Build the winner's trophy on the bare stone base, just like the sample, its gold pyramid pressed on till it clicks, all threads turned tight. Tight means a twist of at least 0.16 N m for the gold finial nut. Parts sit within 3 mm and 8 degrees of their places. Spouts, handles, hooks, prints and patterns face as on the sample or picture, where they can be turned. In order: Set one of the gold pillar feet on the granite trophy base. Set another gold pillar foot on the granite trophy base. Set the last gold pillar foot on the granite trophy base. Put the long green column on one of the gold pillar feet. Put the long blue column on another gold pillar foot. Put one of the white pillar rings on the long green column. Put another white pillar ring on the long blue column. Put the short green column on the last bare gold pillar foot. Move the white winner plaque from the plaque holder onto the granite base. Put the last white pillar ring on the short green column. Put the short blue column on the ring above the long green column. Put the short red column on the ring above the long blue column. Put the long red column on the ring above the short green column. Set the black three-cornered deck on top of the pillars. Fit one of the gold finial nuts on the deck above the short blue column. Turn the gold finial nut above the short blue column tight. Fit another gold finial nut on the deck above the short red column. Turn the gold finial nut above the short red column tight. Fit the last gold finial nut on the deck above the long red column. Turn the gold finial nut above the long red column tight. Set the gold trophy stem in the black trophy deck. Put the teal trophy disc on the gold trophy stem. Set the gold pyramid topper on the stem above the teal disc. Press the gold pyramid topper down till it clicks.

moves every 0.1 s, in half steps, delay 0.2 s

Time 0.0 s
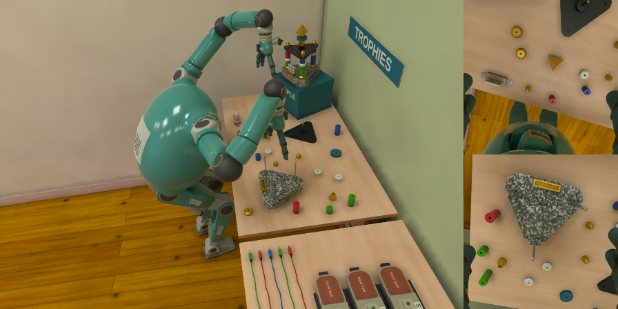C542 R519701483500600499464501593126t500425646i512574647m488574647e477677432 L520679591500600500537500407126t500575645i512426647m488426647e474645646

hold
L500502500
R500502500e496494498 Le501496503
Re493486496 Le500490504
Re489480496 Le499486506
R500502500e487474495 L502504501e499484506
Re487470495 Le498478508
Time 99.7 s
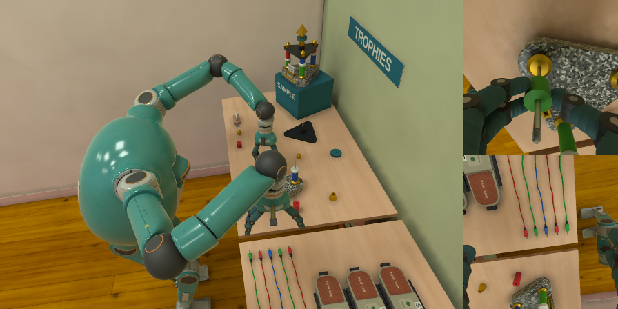C542 R508690385500600500400500500126t500425646i512574647m488574647e449648341 L509737499494598480595500469017t500517645i512483646m488482646e467659566

L499536502486500504500
L498522499
hold
hold
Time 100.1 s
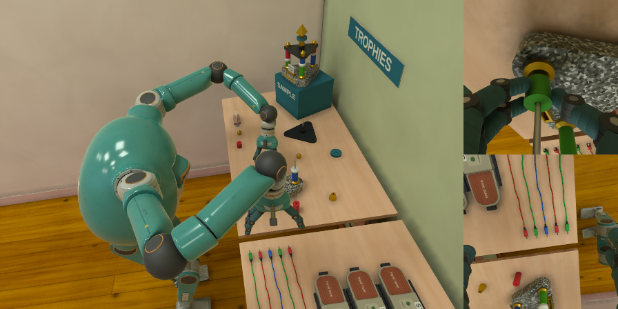C542 R508690385500600500400500500126t500425646i512574647m488574647e449648341 L510745499489593465595500469017t500517645i512483645m488482646e466666569

L498502499
Lt500490497i500508499m500507498
Lt500497499i500503500m500502499
L498500499t500501500i500499500m500499500
Lt500502500i500498500m500498500
L500498500t500503500i500496500m500496500
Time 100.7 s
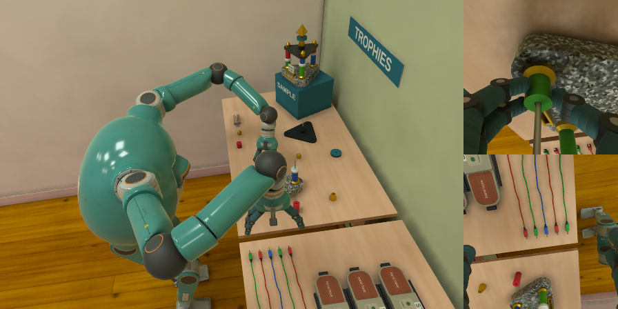C542 R508690385500600500400500500126t500425646i512574647m488574647e449648341 L510745499489593465595500469019t500518646i512482646m488482647e466666569

Lt500504499i500495500m500495499
L500492500t500507500i500492501m500494500
L500476500t500506500i500495501m500496500
L501460503
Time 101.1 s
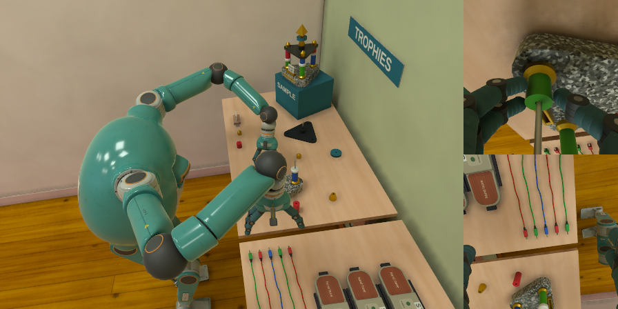C542 R508690385500600500400500500126t500425646i512574647m488574647e449648341 L509745499489593465595500469029t500523645i512477646m488477646e466666569

L495448522505496498500
L487442545510492499500
L478458570513490498500
L472482588514490496500
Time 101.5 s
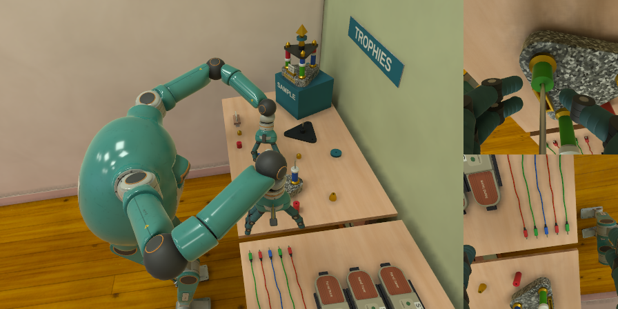C542 R508690385500600500400500500126t500425646i512574647m488574647e449648341 L508734504491594468596500472035t500527646i512474646m488475647e462659573

L469498597514492496500
L469506597513492498500e445480545
L469512597514490499500e445486543
L470514596514490499500e447492539
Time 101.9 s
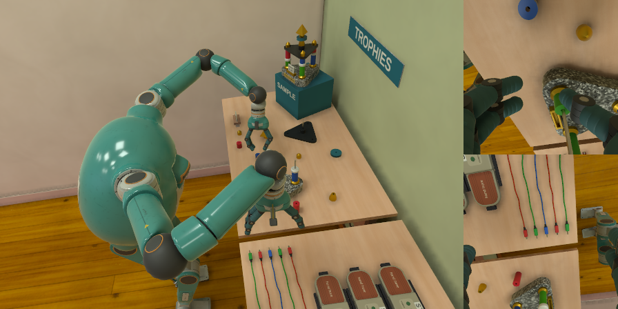C542 R508690385500600500400500500126t500425646i512574647m488574647e449648341 L502733525496597477598499479035t500527646i512474646m488475647e450654584

L470514596514490499500
L469514597514490499500
L469514597514490499500
L469516597514492499500
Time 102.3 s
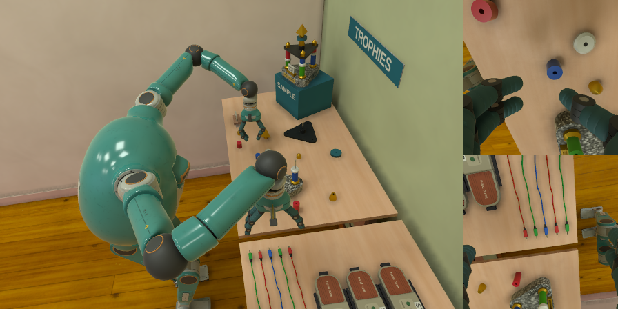C542 R508690385500600500400500500126t500425646i512574647m488574647e449648341 L496736547499599487599499487035t500527646i512474646m488475647e438653593

L472514597514492499500
L472514597514490499500
L469516597513490501500e456494514
L469516597515490501500e458498514
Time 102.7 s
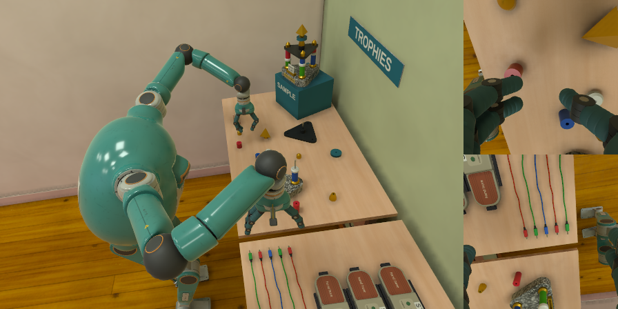C542 R508690385500600500400500500126t500425646i512574647m488574647e449648341 L490739568500600497600499494035t500527646i512474646m488475647e426653599

L473512595516490500500e459500512
L470516596515490501500
L470514596513490501500
L470514596513492501500
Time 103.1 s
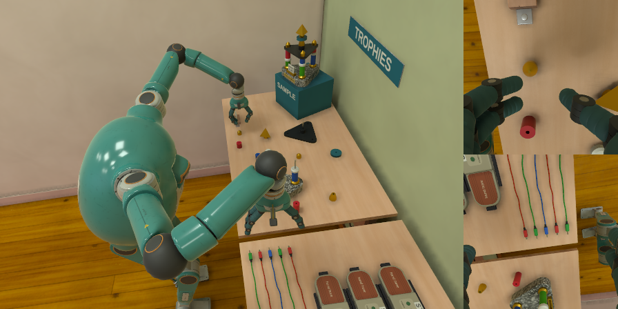C542 R508691385500600500400500500126t500425646i512574647m488574647e449648341 L483742590500600508600500501035t500527646i512474646m488475647e417653602

L473514590513492501500
L476512581513492501500
L480508562511494501500
L486506542507496499500
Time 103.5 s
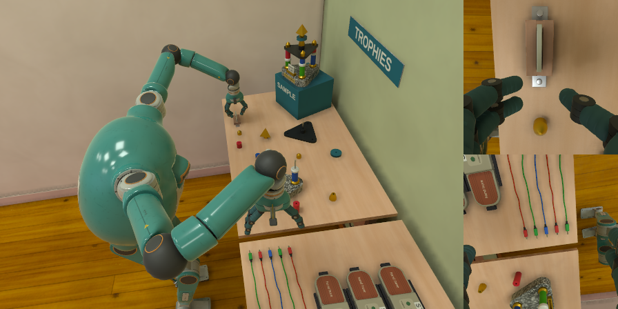C542 R508690385500600500400500500126t500425646i512574647m488574647e449648341 L477745610499598518600500508035t500527646i512474646m488475647e412654603

L495504522
hold
hold
hold
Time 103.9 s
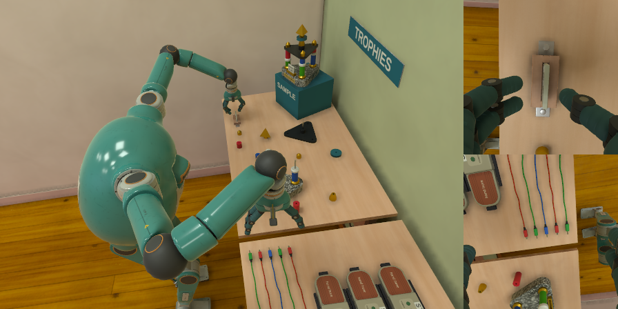C542 R508690385500600500400500500126t500425646i512574647m488574647e449648341 L476746616499598521600499510035t500527646i512474646m488475647e410655603

hold
L505516503t500496500i500504500m500504500
L511532506t500495500i500505500m500505500
L507540504501500503500t500495500i500505500m500505500
L503536499t500495500i500505500m500505500
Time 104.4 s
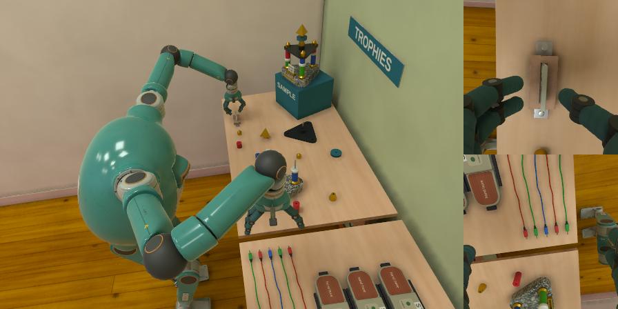C542 R508690385500600500400500500126t500425646i512574647m488574647e449648341 L477750617498598521600500510030t500524646i512477647m488477647e413656603

L500522500t500495500i500505500m500505500
Lt500495500i500505500m500505500
L500500500t500495500i500505500m500505500
Lt500495500i500505500m500505500
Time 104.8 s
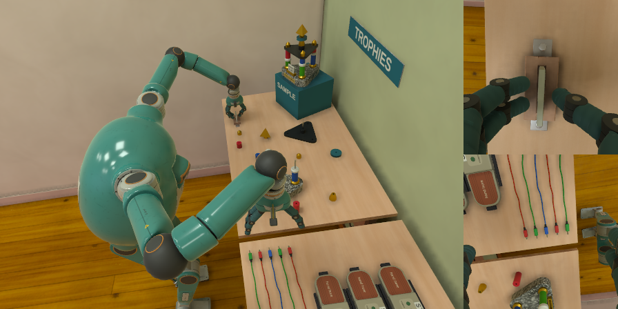C542 R508690385500600500400500500126t500425646i512574647m488574647e449648341 L477755617498598521600500510018t500518645i512483647m488483647e416658603

Lt500495500i500505500m500505500
Lt500495500i500505500m500505500
Lt500495500i500505500m500505500
Lt500495500i500505500m500505500
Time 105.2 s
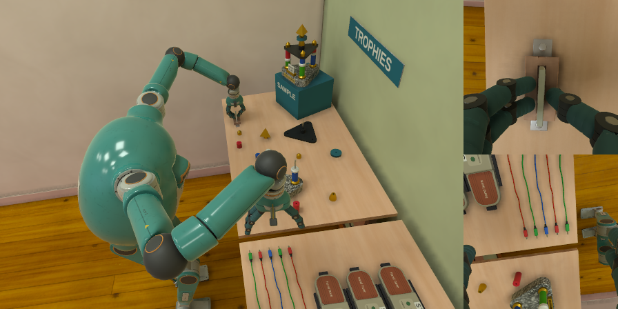C542 R508690385500600500400500500126t500425646i512574647m488574647e449648341 L477755617498598521600500510006t500512645i512488647m488489647e416658603

Lt500499500i500502500m500506500
Lt500494497i500504498m500504498
Lt500488494i500509496m500508496
Lt500483491i500512494m500511494
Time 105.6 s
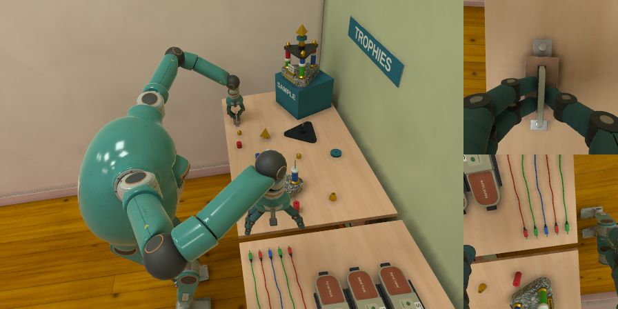C542 R508690385500600500400500500126t500425646i512574647m488574647e449648341 L477755617498598521600500510002t500511646i512491647m488492648e416657603

hold
Lm500512494
Lt500485493i500512495
L500496500
L500480500
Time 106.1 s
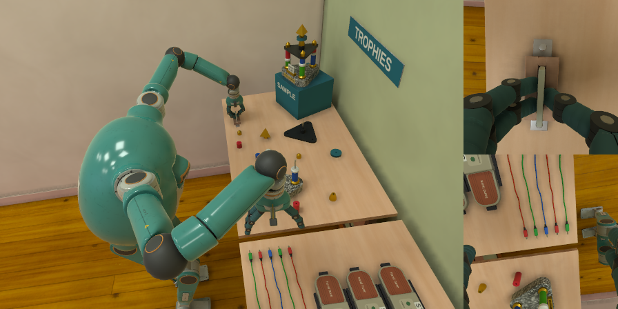C542 R508690385500600500400500500126t500425646i512574647m488574647e449648341 L477755617498598521600500510000t500509645i512492646m488492646e416658603

L501458498
L503434495
L505418487
L507414467
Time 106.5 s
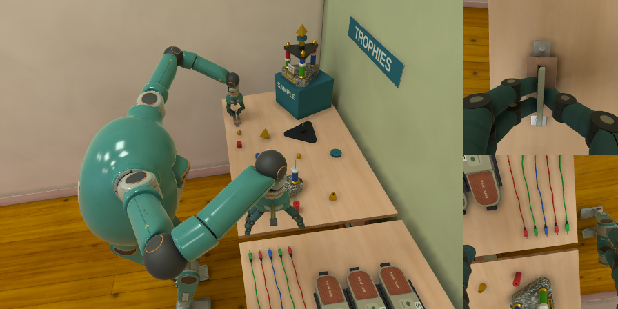C542 R508690385500600500400500500126t500425646i512574647m488574647e449648341 L477748617498598521600500510000t500509645i512492646m488492646e412655603

L512418445500500500500
L518432426e506480494
L520448413
L522460405
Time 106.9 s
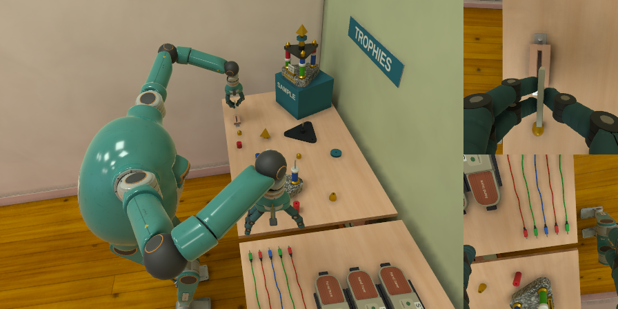C542 R508690385500600500400500500126t500425646i512574647m488574647e449647341 L479730608498598521600500509000t500509645i512492646m488492646e409651603

L522472402
L523476401
L522478398e554484481
L522480398e562482475
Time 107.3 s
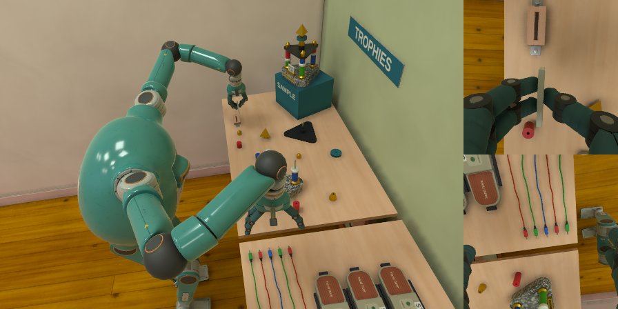C542 R508690385500600500400500500126t500425646i512574647m488574647e449647341 L483722587498598521600500509000t500509645i512492646m488492646e418649600

L524478399e564482471
L524478399e566486468
L522478398e567484461
L521480400e564482458
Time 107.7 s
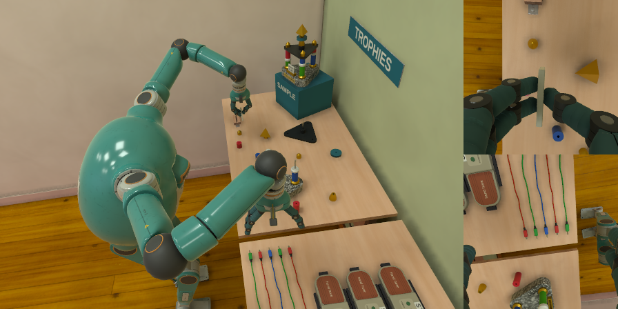C542 R508690385500600500400500500126t500425646i512574647m488574647e449647341 L488717564498598521600500509000t500509645i512492646m488492646e432645594

L524478399e566482450
L524478399e565482444
L523480401e564484437
L523478401e559484434
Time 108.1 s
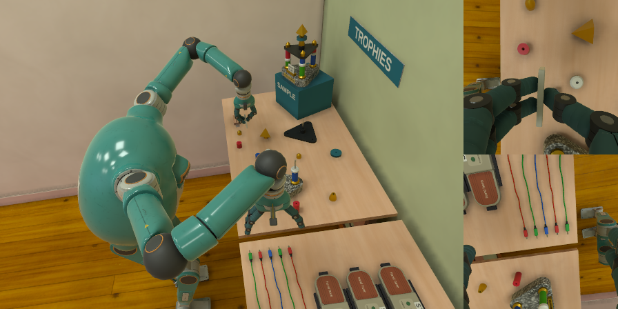C542 R508690385500600500400500500126t500425646i512574647m488574647e449648341 L493712541498598521600500509000t500509645i512492646m488492646e447641582

L521478400498500499500
L522480398
L524482399
L524490399
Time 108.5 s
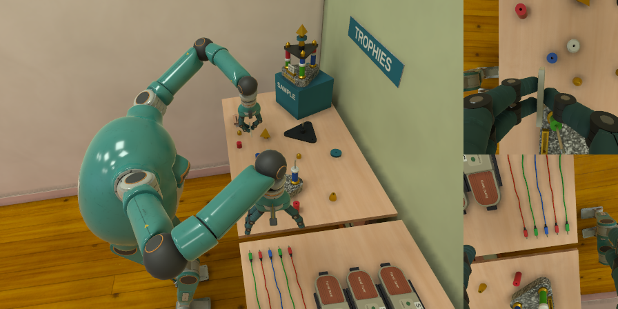C542 R508690385500600500400500500126t500425646i512574647m488574647e449647341 L497707519498598521600500509000t500509645i512492646m488492646e460638566

L521504400
L521526404e540510415
L518548414
L515572431
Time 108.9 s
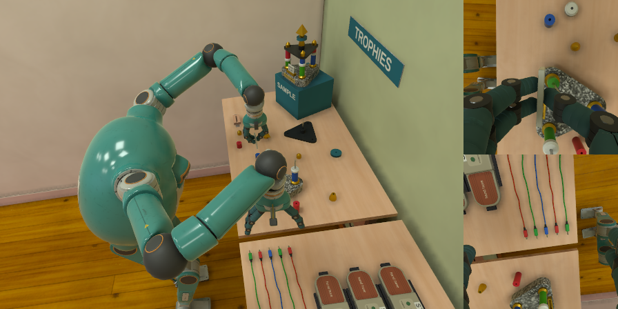C542 R508690385500600500400500500126t500425646i512574647m488574647e449648341 L502706497498598521600500509000t500509645i512492646m488492646e469639547

L511588451
L507592470
L504586484
L499568493
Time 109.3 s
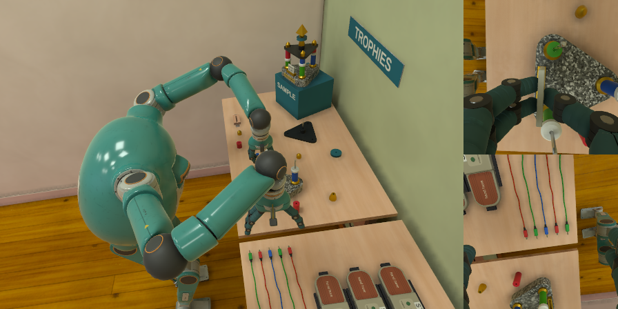C542 R508690385500600500400500500126t500425646i512574647m488574647e449648341 L505723483497598521600501509000t500509645i512492646m488492646e475649535

L499546497
L500524500
hold
hold
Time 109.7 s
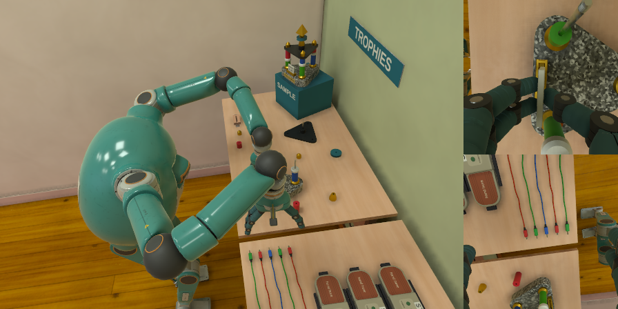C542 R508690385500600500400500500126t500425646i512574647m488574647e449648341 L505736481498598521600500509000t500509645i512492646m488492646e477656533

hold
hold
L499508502
L497516501
L497518501
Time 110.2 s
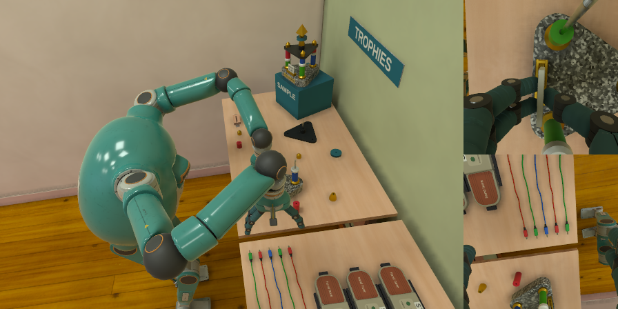C542 R508690385500600500400500500126t500425646i512574647m488574647e449648341 L505737481498598521600500509000t500509645i512492646m488492646e477656534

L499514502500502500500
L500514500
L500512500
L500512500
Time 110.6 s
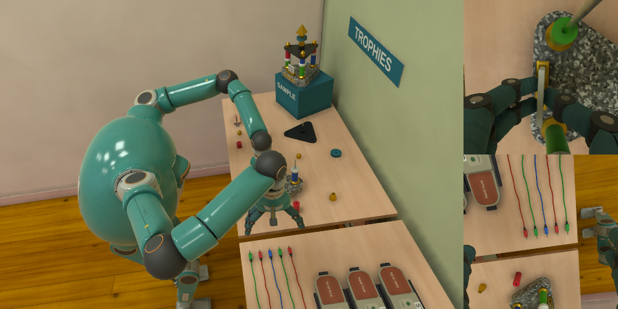C542 R508690385500600500400500500126t500425646i512574647m488574647e449648341 L505741482498598521600500509000t500509645i512492646m488492646e478658533

L500510500
L500510500
L500510500
hold
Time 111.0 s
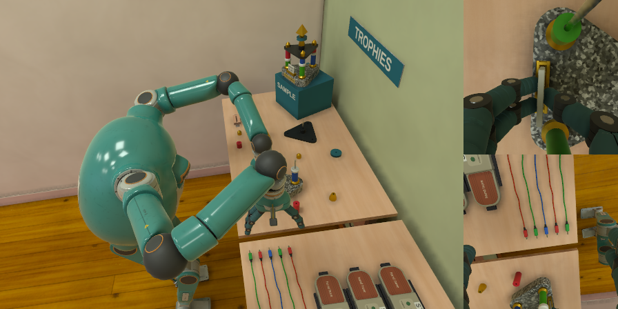C542 R508690385500600500400500500126t500425646i512574647m488574647e449648341 L505743482498598521600500509000t500509645i512492646m488492646e478659533

hold
hold
L500504500t500492497i500506498m500506498
L500508500t500501500i500501500m500501500
L500508500t500501500i500499500m500499500
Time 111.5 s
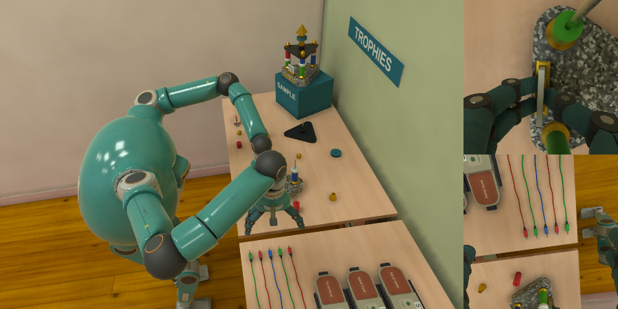C542 R508690385500600500400500500126t500425646i512574647m488574647e449648341 L505744482498598521600500509000t500509645i512491646m488492646e478660533

L500504500t500502500i500497500m500497500
Lt500503499i500496499m500496499
Lt500508500i500492500m500492500
Lt500512500i500488500m500488500
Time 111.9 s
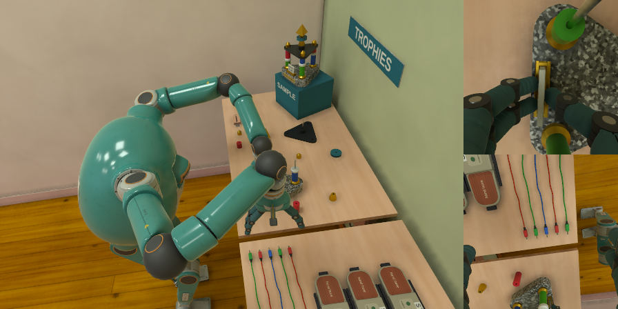C542 R508690385500600500400500500126t500425646i512574647m488574647e449648341 L505745482498598521600500509005t500512645i512489647m488490647e478661533

hold
Li500494500
hold
hold
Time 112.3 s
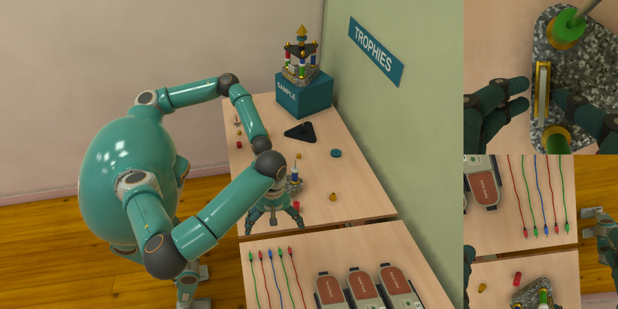C542 R508690385500600500400500500126t500425646i512574647m488574647e449648341 L505745482498598521600500509027t500523645i512478647m488479647e478661533

hold
hold
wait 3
L500482500t500504500i500496500m500496500
L500460500t500511500i500489500m500489500
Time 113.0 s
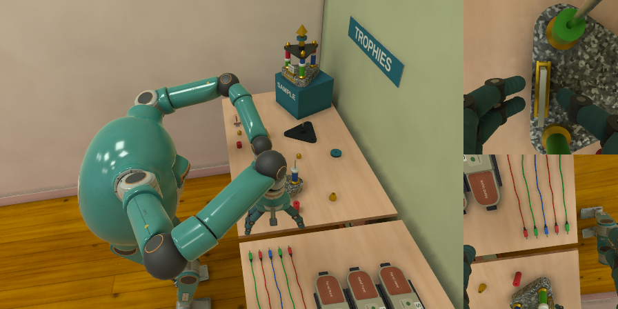C542 R508690385500600500400500500126t500425646i512574647m488574647e449648341 L505745482498598521600500509030t500524645i512477647m488477647e478661533

L501436503498504499500
L501420507496508500500e487448520
L504410518496510500500
L505410532496510500500
